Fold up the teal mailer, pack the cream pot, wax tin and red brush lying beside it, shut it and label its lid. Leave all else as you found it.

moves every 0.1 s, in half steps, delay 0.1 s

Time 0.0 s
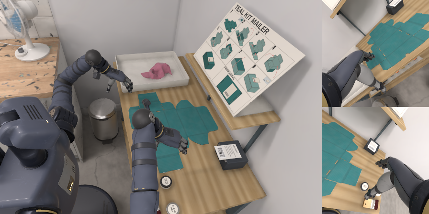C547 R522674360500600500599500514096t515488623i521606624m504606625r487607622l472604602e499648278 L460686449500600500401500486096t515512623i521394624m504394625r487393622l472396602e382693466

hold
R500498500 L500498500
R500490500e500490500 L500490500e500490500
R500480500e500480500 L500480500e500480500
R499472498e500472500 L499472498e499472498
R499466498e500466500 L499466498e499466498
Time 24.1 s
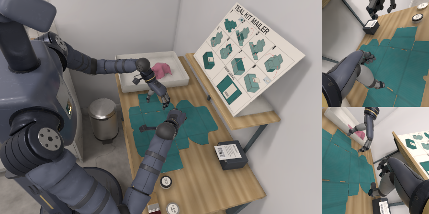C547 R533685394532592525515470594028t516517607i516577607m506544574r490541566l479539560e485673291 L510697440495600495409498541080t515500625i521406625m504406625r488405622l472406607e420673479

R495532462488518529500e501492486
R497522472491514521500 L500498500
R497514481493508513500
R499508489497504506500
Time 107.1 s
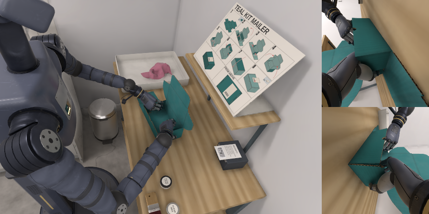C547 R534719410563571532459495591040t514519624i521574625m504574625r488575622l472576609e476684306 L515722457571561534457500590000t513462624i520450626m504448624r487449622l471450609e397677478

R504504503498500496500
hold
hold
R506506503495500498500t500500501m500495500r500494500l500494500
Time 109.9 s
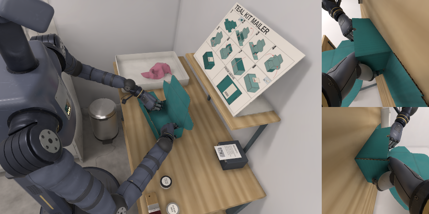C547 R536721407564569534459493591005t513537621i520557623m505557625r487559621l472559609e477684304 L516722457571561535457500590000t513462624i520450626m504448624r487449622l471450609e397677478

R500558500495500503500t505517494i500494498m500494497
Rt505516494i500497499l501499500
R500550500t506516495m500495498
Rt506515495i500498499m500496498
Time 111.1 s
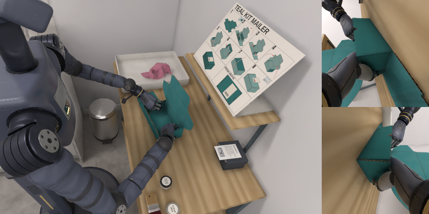C547 R536723408562572532460494592005t510536622i521555622m504556624r488557621l473558609e477684305 L515722457570563534456500590000t514462624i520450626m504448624r487449622l472450609e397677478

hold
Lt503482494i500510496
R502534499t508527488i500492497m501493497r500497499 Lt501491497i500505498m500501499r500501500l500501500
R502522499500496496500t510535481i499487494m501490495r500496499l500498499 Lt500501500i499500500m500499500r500499500l500499500
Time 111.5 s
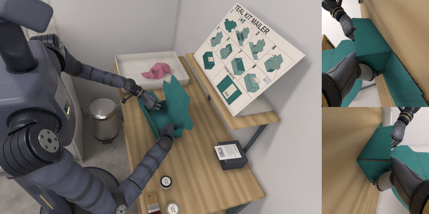C547 R536723408562572532460494592005t510536622i521555622m504556624r488557621l473558609e477684305 L515722457570563534456499590000t514462625i521449626m504448624r487449622l472450609e397677478

R503516501t510535481i499486494 L506504503501500497500t500502500i499499500m500498500r500498500l500498500
R503516501t510537479i500484493m500487494r501495498 L505500504503500494500t500503500i499497500m500497500r500497500l499496500
L497490504498500501500t500503500i500494501m500496500r500496500l500496500
L488478502491500514500t500507499i500485500m500491500r500491500l499489500
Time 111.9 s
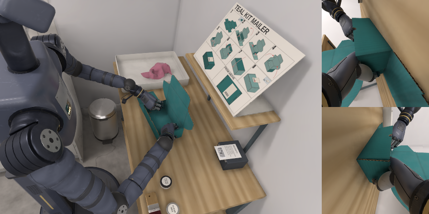C547 R537723408562572532459495591003t511537622i524554623m504555624r488557621l473558609e477684305 L515722457571561535456499590004t514466625i520450626m504446624r487446622l471447610e397677478

Rt509538479 L488452504487498523500t501515499i500478499m500484501r500486500l500483500
L495426507486498525500t501521500i501477499m500479501r500477500l500480500
R501510497 L493422520481498524500t501519500i501478499m500479501r501482500l500481500e515464537
R501498497i493484492l501498500 L482438535475496520500t501511500i501487500r501487500l500484500
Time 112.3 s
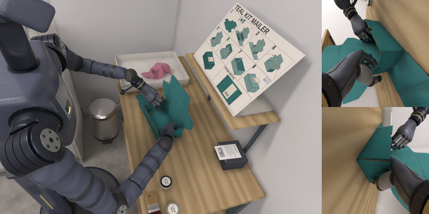C547 R537722408562571533459494591003t512536622i527554623m503555625r488556621l473558609e477684305 L512708459558576528455502589050t515487624i521422626m504422625r487423622l471424610e398670485

R504494491 L474456544471494518500r500492500l501491499
R509494479 L467466549469494514500t500501500l501495499
R512498471 L466478548470494512500
R513500468i497481491m502486493 L474488544469496510500
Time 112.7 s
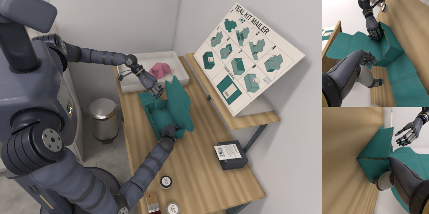C547 R538722404563571533459495591003t511537622i522555623m503555625r488556621l473557609e478683301 L505701468548587512450516585060t515491624i521416625m504416625r487416622l472413609e394661492

R514500467 L481500540467500511500
R514500467 L486510537466502509500
R512500475503500501500i495481490r500497499 L489516531467504506500
R506500486508500502500 L491520525467504506500
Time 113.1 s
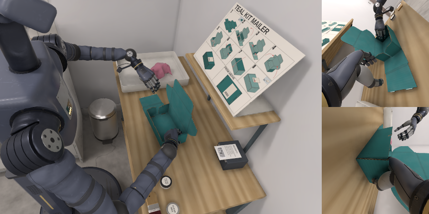C547 R541722398563571533459494591003t512537622i524555624m503555625r488556621l474557609e479681296 L501702475543590489450534580060t515491624i521416625m504416625r487415622l472413609e393663491

R502500495509500504500 L493522524467504506500
L495524525469506505500
L496518518477504503500
L499508507
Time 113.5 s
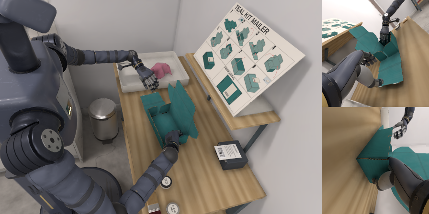C547 R542722397561571536459490591003t511537622i522555624m503555625r488556621l473557609e478681295 L500706479540586468451549572060t515491624i521416625m504416625r487415622l472413609e399667488

L500502500498500501500
L499500498
hold
hold
